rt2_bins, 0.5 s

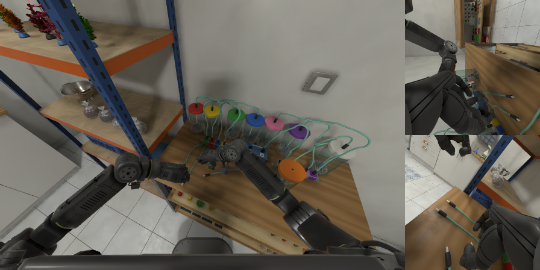R 443 -15 91, -5 11 -99, 47 88 7, 16, tips 14 20 90, 14 59 91, 5 36 62, -8 34 56, -18 33 50. L 376 78 178, 62 -36 -70, 50 87 0, 16, tips 14 -19 90, 14 -60 92, 5 -36 62, -8 -34 55, -18 -33 50. Base. Head 0 49. Camera 131 0 672, 66 0 -75, 0 -100 0

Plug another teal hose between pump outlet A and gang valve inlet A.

0 123 185 93 146 185 138 204 128 128 128 128 128 128 128 128 128 128 128 128 128 128 128 128 129 128 128 128 128 203 128 128 128 128 128 128 128 128 128 128 128 128 128 128 128 128 128 128 128 128
